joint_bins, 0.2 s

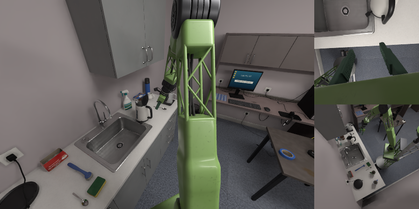R joints 19 27 118 40 32 -101, 744 -143 308, 26 27 -93, 75 -66 2, 63. Torso joints 816. Base. Camera 22 161 846, 77 -32 -55, -38 -92 0

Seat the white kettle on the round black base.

130 140 113 154 129 122 147 128 128 128 128
